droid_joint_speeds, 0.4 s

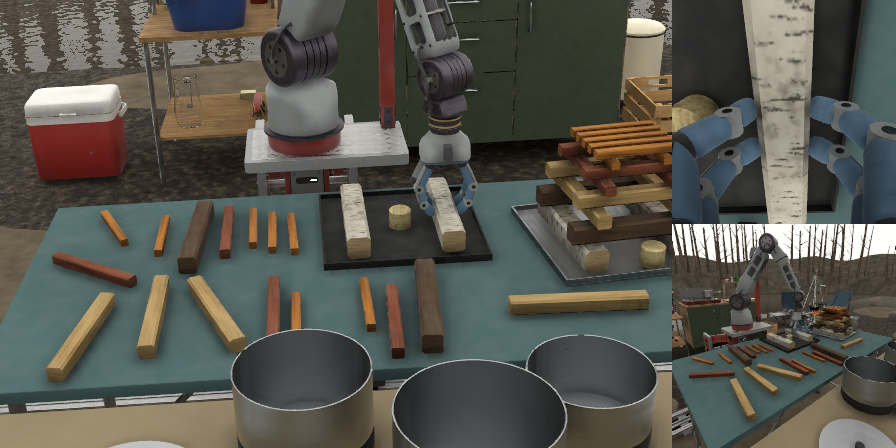R joints -37 27 127 0 26 -52, 640 258 47, 0 0 -100, 1 100 0, 37, tips 18 -27 146, 18 26 146, -18 26 146, -18 -26 146. Torso joints 357. Base. Camera 2272 8 820, -90 2 -44, 5 100 -4

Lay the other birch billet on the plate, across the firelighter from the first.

[0.00, 0.03, 0.00, 0.00, -0.03, 0.00, 0.68, 0.000, -0.024, 0.005, 0.000, 0.030, 0.008, 0.000, 0.030, 0.008, 0.000, -0.030, 0.008, 0.000, 0.000, 0.000, 0.000]
